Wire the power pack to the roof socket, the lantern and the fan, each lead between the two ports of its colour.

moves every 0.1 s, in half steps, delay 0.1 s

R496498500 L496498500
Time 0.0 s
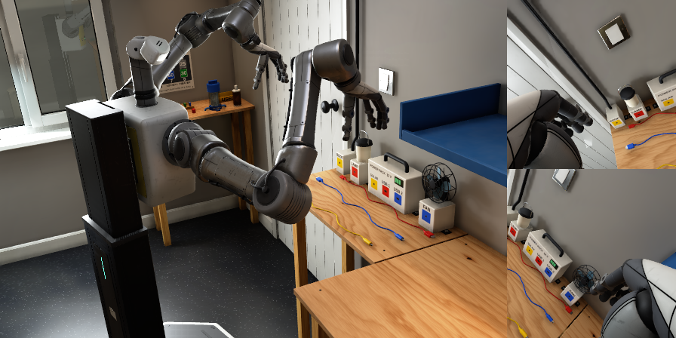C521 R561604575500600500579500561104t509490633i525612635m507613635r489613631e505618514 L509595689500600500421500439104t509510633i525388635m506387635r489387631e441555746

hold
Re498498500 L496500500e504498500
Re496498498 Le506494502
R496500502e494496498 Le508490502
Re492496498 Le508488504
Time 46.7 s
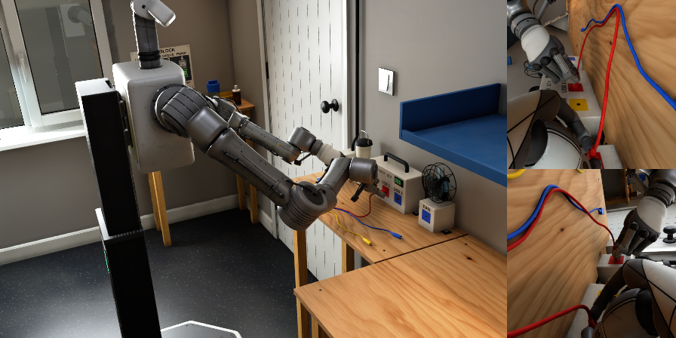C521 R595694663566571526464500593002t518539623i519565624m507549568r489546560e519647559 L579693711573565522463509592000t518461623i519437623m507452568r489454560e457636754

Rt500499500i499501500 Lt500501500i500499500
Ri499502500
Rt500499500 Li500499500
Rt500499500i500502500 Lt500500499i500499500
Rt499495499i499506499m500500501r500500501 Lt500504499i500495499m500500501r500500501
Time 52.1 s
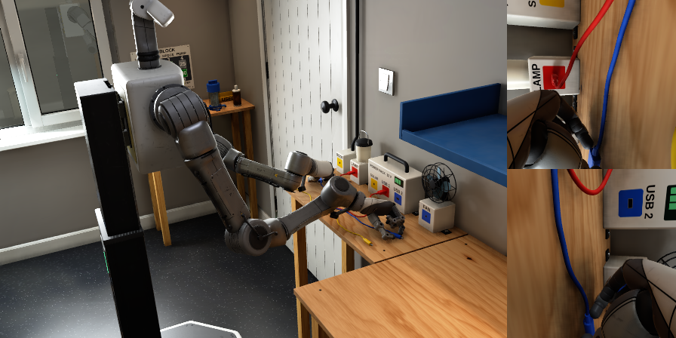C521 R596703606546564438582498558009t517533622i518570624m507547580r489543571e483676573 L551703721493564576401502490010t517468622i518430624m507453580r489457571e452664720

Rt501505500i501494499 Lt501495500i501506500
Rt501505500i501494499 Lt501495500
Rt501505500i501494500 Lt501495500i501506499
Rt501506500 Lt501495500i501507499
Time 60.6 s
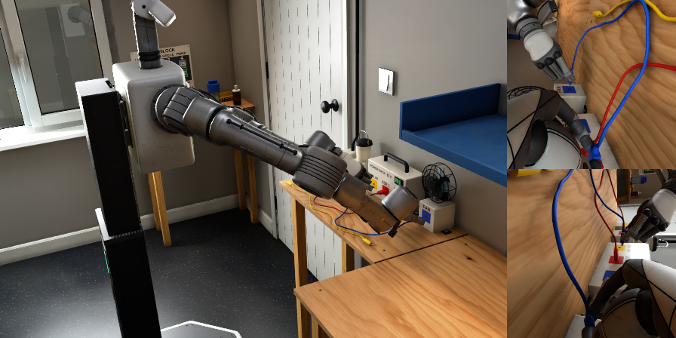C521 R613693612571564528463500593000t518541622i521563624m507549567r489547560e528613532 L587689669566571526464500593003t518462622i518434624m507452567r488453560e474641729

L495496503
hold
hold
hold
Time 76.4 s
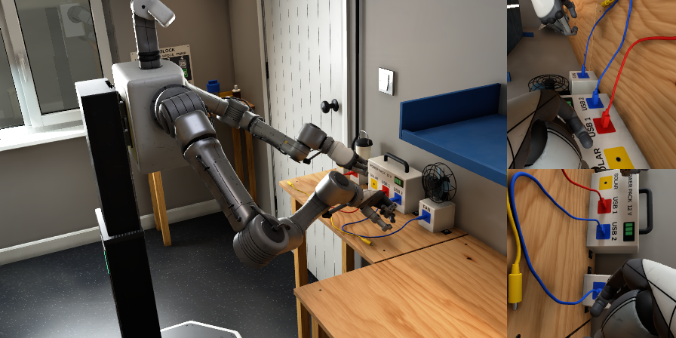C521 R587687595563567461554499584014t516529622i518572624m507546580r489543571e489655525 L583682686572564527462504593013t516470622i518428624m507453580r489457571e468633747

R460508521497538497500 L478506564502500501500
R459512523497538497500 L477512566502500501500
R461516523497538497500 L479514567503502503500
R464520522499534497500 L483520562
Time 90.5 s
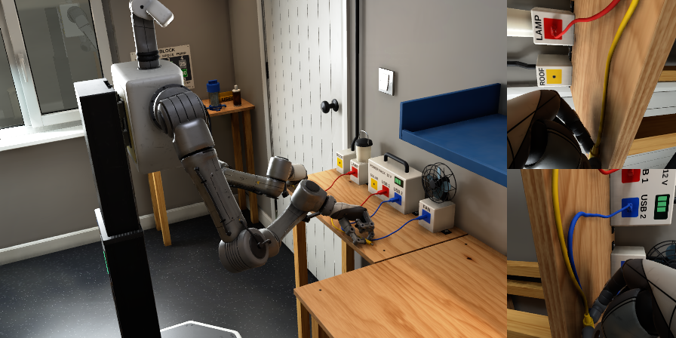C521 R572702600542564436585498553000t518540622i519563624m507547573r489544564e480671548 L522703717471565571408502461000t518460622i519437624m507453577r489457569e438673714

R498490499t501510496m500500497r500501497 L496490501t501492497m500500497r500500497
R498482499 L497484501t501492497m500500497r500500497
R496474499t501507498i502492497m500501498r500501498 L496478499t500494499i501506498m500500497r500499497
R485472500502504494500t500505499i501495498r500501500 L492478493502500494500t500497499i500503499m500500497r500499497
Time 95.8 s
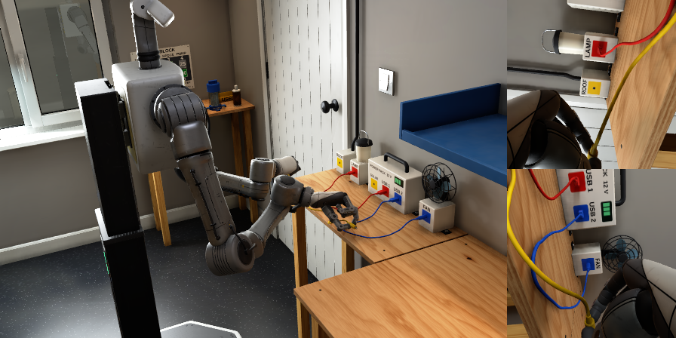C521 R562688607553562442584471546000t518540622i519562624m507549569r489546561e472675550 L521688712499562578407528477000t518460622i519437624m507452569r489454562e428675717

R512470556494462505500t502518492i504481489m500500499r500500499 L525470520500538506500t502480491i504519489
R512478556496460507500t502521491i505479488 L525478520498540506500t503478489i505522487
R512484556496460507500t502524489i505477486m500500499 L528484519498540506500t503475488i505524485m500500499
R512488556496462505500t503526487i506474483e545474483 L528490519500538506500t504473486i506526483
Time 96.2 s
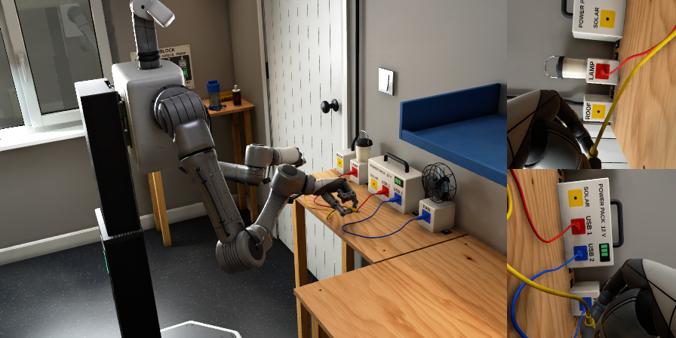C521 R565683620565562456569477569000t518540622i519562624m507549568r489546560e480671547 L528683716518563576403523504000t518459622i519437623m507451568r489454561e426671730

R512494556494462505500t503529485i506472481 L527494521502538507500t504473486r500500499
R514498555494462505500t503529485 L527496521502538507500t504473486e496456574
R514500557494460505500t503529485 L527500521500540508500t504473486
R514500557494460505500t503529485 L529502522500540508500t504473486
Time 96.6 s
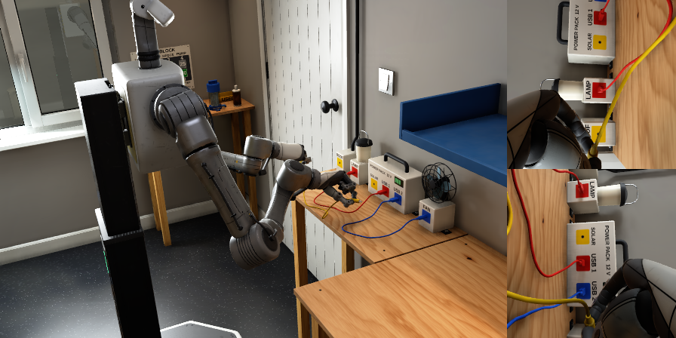C521 R568682633573563472548483586000t518541622i519562624m507549568r489546560e490665545 L534683720535563569407517531000t518459622i519437624m507452568r489454560e425662745

R514502555495460503500t503529485 L529502522502538507500t504473486
R516506557495460503500t503529485 L529506522502538507500t504473486
R516506557495460503500t503528485 L531506522503540505500t504473486
R517508558494462505500t503528485 L531508522503540505500t504473486
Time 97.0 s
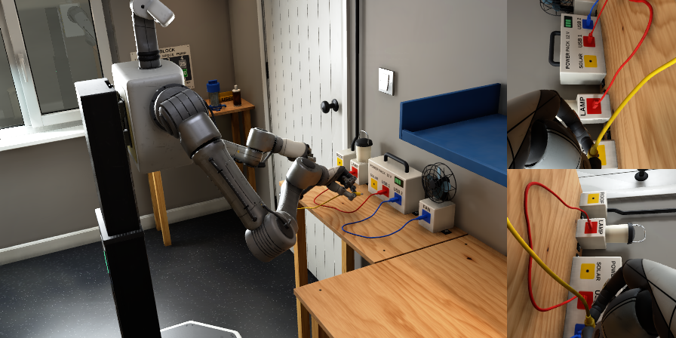C521 R572683646577563491521488597000t518541622i519562624m507549568r489546560e501659545 L542684724550564559418511557000t518459622i519437624m507452568r489454560e425651757

R518510556493462502500t503528485 L533512523502540507500t504473486
R519512558493460502500t503528485 L533512523504538508500t504473486
R519514558493460502500t503528485 L535514523505538506500t504473486
R521514559494460500500t503528485 L536514524505540506500t504473486
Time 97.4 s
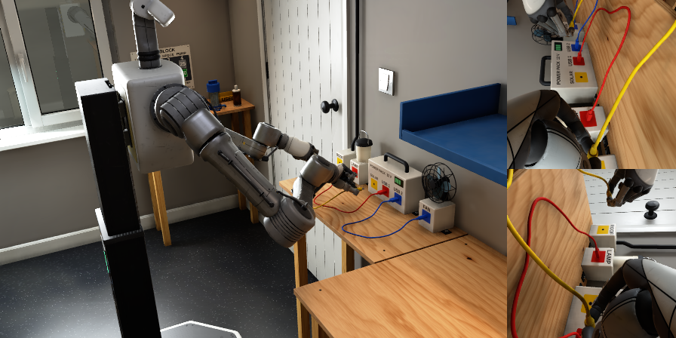C521 R576686660577564509493494600000t518541622i519562624m507549568r489546560e514649548 L550687728562564545437505578000t518459622i519437624m507452568r489454560e429639766

R523516560494460500500t503528485 L538516527505540506500t504473486
R525518560494464500500t503528485 L538518527505536504500t504473486
R529520555496472501500t503529485 L540522525503528503500t504473486
R529520547496480499500t503528485 L538520525503520503500t504473485
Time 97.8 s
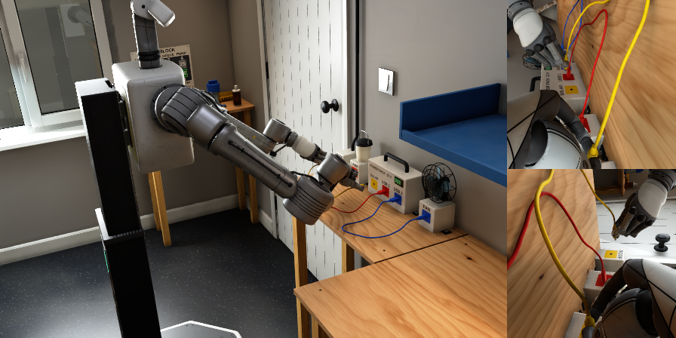C521 R581690674573564525468499595000t518541622i519562624m507549568r489546560e526639557 L559691732570565531459501591000t518459622i519437624m507452568r489454560e438628770

R526512531498488499500t503528485 L532514518t504473485
R522506517t503528485 L524506510t503475487i505524485
R513500506t503529485 L512500502t503477489i505522487
Rt502524489i504476485m500500499r500501499 L504496501500500500500t502482492i503517491m500499499r500499499
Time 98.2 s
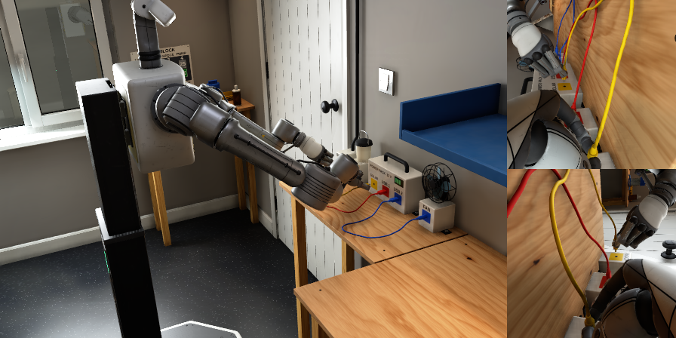C521 R586693679572564528463500593000t518541622i519562624m507549568r489546560e529636564 L565694735571565528463500593000t518459622i519437624m507452568r489454560e444626769

Rt501519492i503481489m500501498 L498498499t501487495i502512494
Rt501514495i502486493r500501499 Lt502488495
Rt501514495m500501500 Lt502488495i499513493r500500501
Rt501514495m500499501
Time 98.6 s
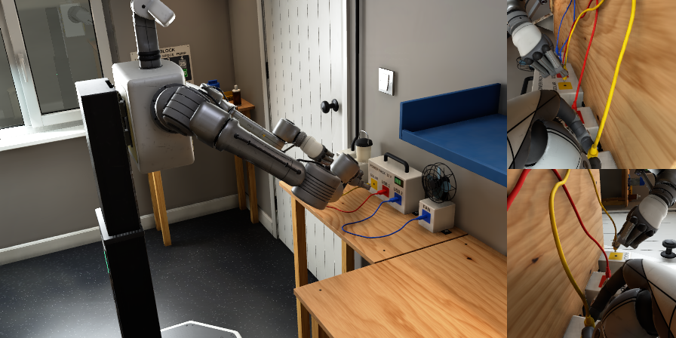C521 R586693679572564528463500593000t518540623i519562624m507550566r489547559e529636564 L565694735571565528463500593000t518460622i519437624m507451567r489453559e444626769

R499500497t501514494i502485492r500499501 L499500497
R499500496t501514494
Rt501514494 L499498497
Rt501514494
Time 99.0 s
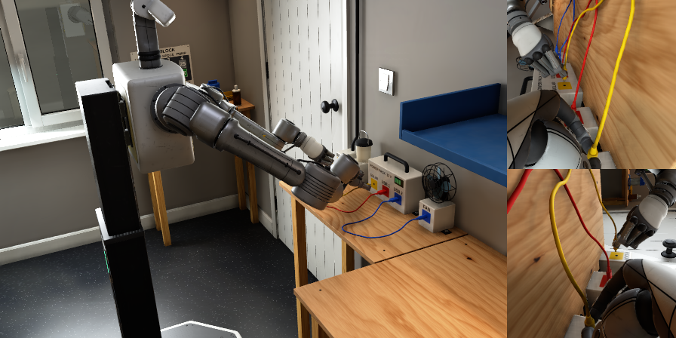C521 R586693679572564528463500593000t518540623i519562624m507549567r489546560e529636563 L565694735571565528463500593000t518460622i519437624m507451567r489453560e444626769

Rt501514494
Rt501514494
R500498500t501514494 L499496497
R504498501t501514494 L503494499
R506500502t501514494 L506494502t502487495i502512494m500501501
R506500502t501514494 L506498502
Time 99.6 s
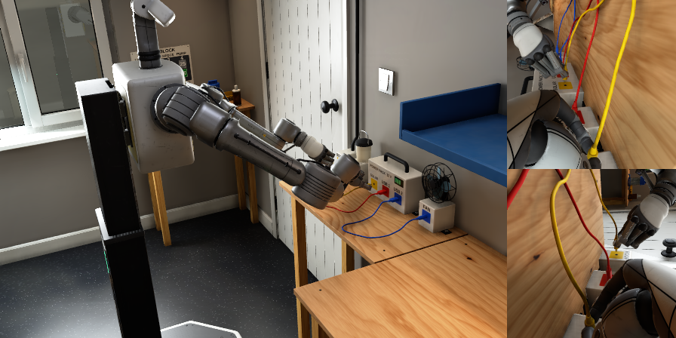C521 R587693679572564528463500593000t518540622i519562624m507549567r489546560e530636564 L565693735571565528463500593000t518460622i519437624m507451567r489453560e445625768

R504498501t501514495 L504498501
R502498501t501514495 L504496499
R503498499t501514494 L504496499
R503498499t501514494 L502498501
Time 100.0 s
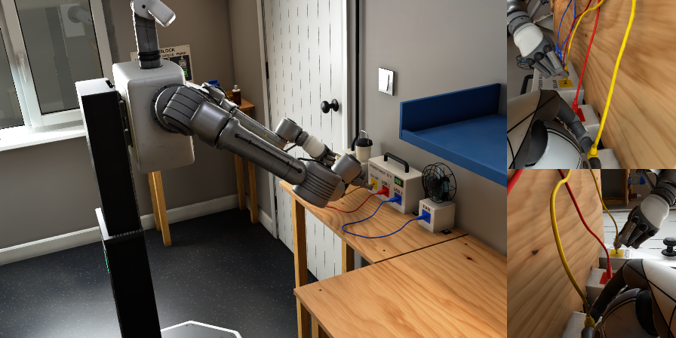C521 R588693679572564528463500593000t518540623i519562624m507549567r489546560e530635565 L567693736571565528463500593000t518460622i519437624m507452568r489453560e446625768

R504498501t501514494 L502498501
R504498501t501514495 L502498501
R504498501t501514495 L504498501
R504498501t501514494 L504498499
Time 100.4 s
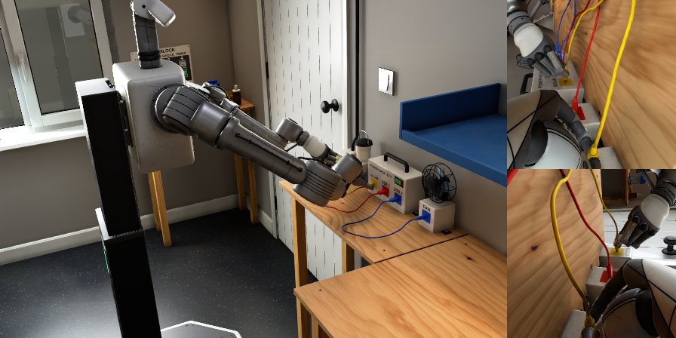C521 R589693680572564528463500593000t518540623i519562624m507549567r489546560e531635566 L568693736571565528463500593000t518460622i519437624m507452568r489453560e447625768

R506498502500502500500t501514494 L506498500501500498500
R510498503499504502500t501517493i503483491 L508498502501498496500t502484493i503515492
R511498504t502520492i504481489 L510500503t503481492i504517491
R513498506t502523490i502479487 L513500504t503478490i504520489
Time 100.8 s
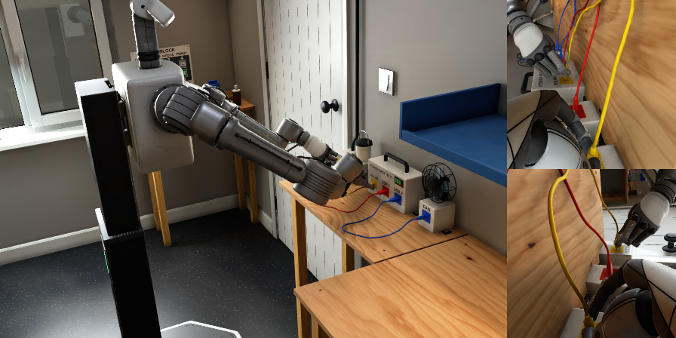C521 R591693680572565527465500594000t518540622i525561624m507549567r489546560e531634567 L569693737571564529463500593000t518460622i519437623m507452568r489453560e447626767

R511500506t503525488i499477485 L516500503t504476489i505522487
R515500505t503528486i504475483 L518500503t504473487i505524485
R518500503t504530485i506474483 L515500505t504472486i506525484
Rt504530485 L511500504500498500500t504472486
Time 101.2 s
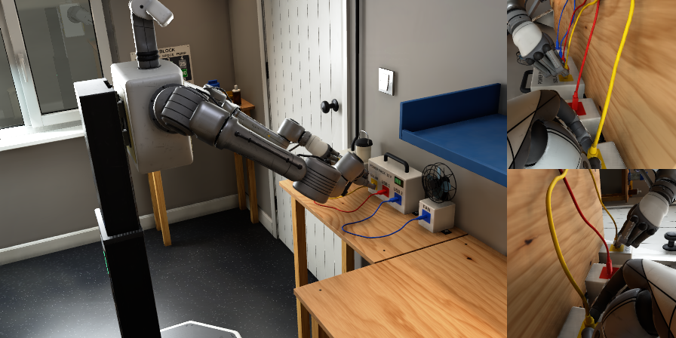C521 R592693681571565527465500594000t518539622i519561623m507549567r489546560e532634569 L570693737571564529462500593000t518460621i519437623m507452568r489453560e449626766

Rt504530485 Lt504472486
Rt504530485 Lt504472486
Rt504530485 Lt504472487
R508498500t504530485 L508498502t504472487
R504498499t504530485 L504498501t504472487
R499498496t504530485 L501498498t504472486
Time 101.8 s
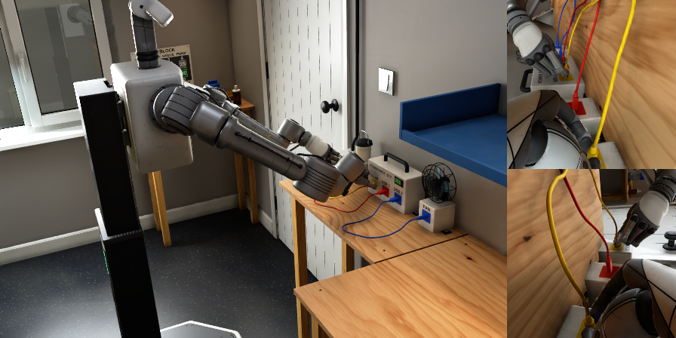C521 R592693681571565527465500594000t518539622i519561623m507549567r489546560e532634569 L570693737571564529462500592000t518460621i519438623m507452568r489453560e448627766

R495498494t504530485 L495498496t504472486
R495498494t504530485 L493496496t504472486
Rt504530484 Lt504472486
Rt504530484 Lt504472486
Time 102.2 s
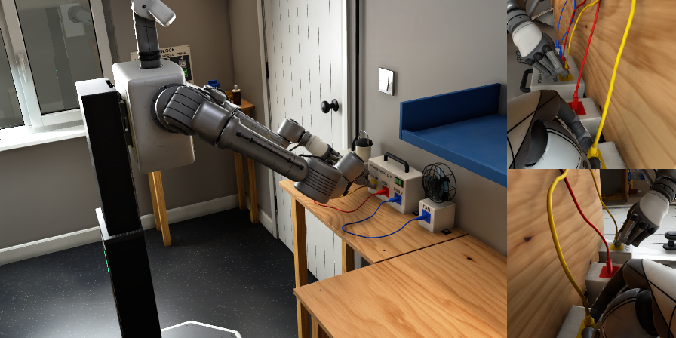C521 R592693681571565527465500594000t518540623i519561624m507549567r489546560e531634568 L570693737571564530462500592000t518459622i519437623m507452568r489453560e448627767

Rt504530484 Lt504472486
Rt504530484 Lt504472485
Rt502516493i503485492 Lt502485494i503514493
Rt500499500i500499500 Lt500501500i500501500
Ri500501500 Li500499500
R497498497 L497498497t500501500
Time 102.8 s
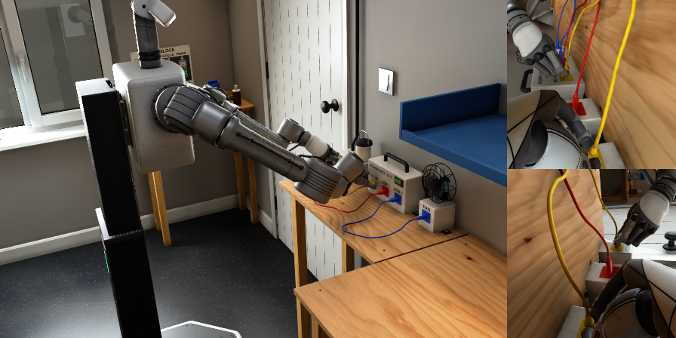C521 R591693681572565527465500594002t518538623i519563624m507549567r489546560e531634568 L569693737571564530462500592001t518461623i519436624m507452568r489453560e447627767

Rt500500499 Lt500500499i500500499
Rt500499500i500500499 Lt500500499i500499499
Rt499495500i499504499m500500501 Lt499504499i499495499m500500501
Rt499492500i499508499m500499506r500498505 Lt499510500i499491500m500501506r500502505
Rt499491499i499510499r500497507 Lt498512500i499490500m500502508r500503507
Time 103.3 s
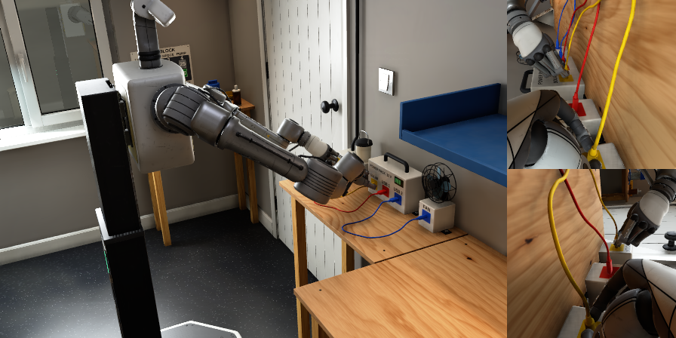C521 R591693681572565527465500594006t517535623i518566624m507548568r489546560e531634568 L569693737571564529462500592006t517464622i518432623m507452568r489453560e447627767

Rt499490500i499510500m500500506r500497507 Lt498511500i499490500m500501508r500503507
Rt499490500i499509500m500500506r500499506 Lt498510500i498490500m499500506r500501505
Rt499491500i499508500m500500506 Lt499508501r500501504
Rt499494500i499505500m500499504 Lm500500502
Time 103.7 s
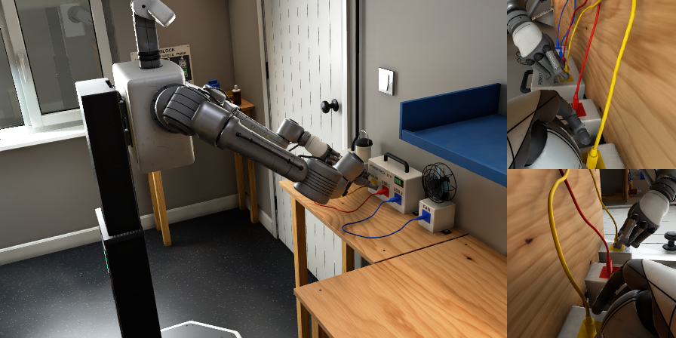C521 R591693681572565527465500594025t515523622i517579623m507547577r489543570e531634568 L569693737571564529462500592026t515478622i516419623m507453578r489456569e447627767

Rm500500502r500500501 Li500499500
Lm500500501r500500501
hold
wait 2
R493490496 L493490496
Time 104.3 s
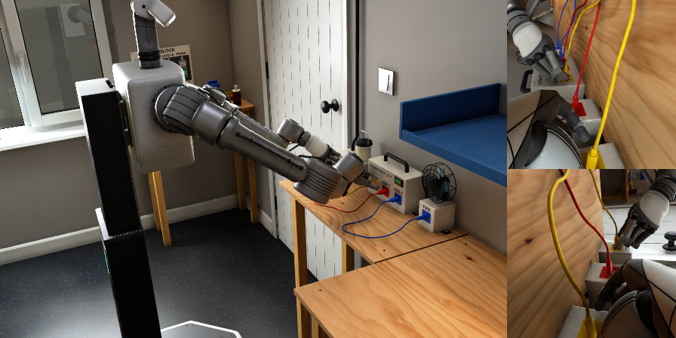C521 R591693681572565527465500594031t514518622i516583623m507547580r489543571e531634568 L569693737571564529462500592031t514482623i516417623m507453580r489457571e447627767

R485474493 L485474493
R469460486499500502500 L468460488499502502500
R448452479499500504500 L448454479499502504500
R429452472498500506500 L429450473496502505500
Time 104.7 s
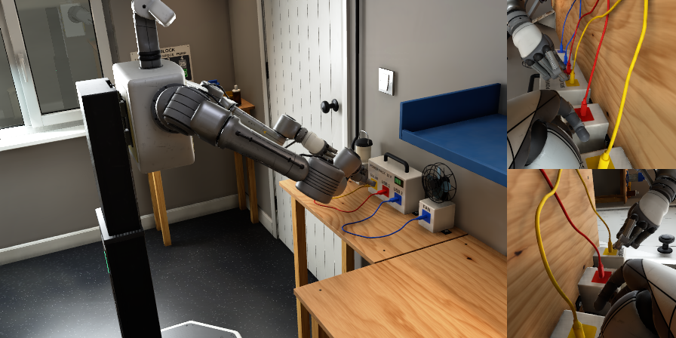C521 R585686678571566526465500594031t514518622i516583623m507547580r489543571e532631561 L563686734570565529462500593031t514482623i516417623m507453580r489457571e443621772

R416452467498498508500 L416452467495502509500
R414456467498498508500 L414456467497502510500
R422460469498498508500 L422460469498502508500
R437468474498498506500e503474470 L435470473498502506500
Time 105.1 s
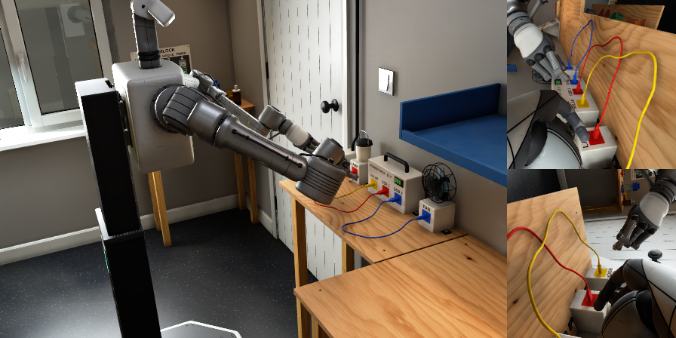C521 R568677671567569526464500593031t514518622i516583623m507547580r489543571e531627551 L546677728567569527463500593031t514482623i516417623m507453580r489457571e433611779

R453478481 L453478481
R472486489 L473486487
R487494494 L487492494499500502500
hold
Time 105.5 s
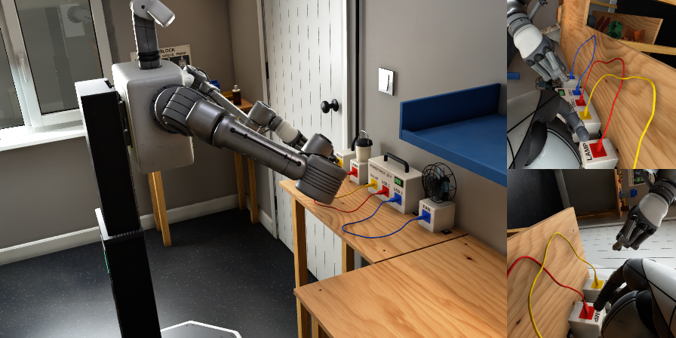C521 R561674669566570526464499593031t514518622i516583623m507547580r489543571e531624547 L539674725566570526464500593031t514482623i516417623m506453580r489457571e429608781

hold
hold
hold
hold
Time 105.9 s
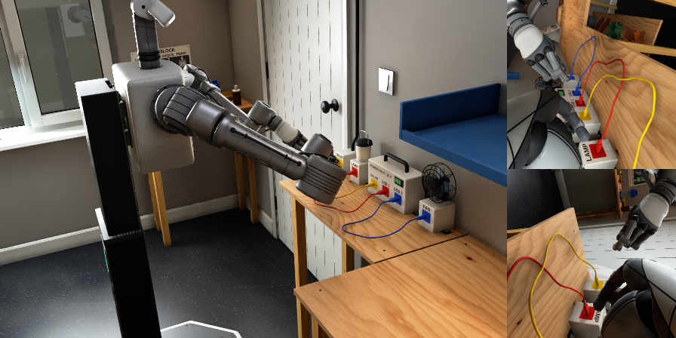C521 R561674669566571526464499593031t514518622i516583623m507547580r489543571e531624547 L539674725566571526464500593031t514482623i516417623m507453580r489457571e429608781

hold
hold
hold
hold
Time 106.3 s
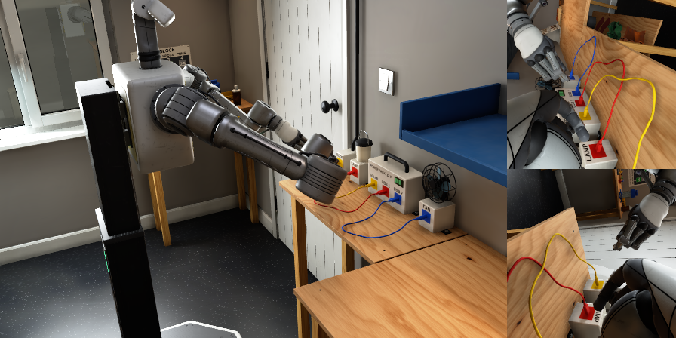C521 R561674669566571526464499593031t514518622i516583623m507547580r489543571e531624547 L539674725566571526464500593031t514482623i516417623m507453580r489457571e430608781

done
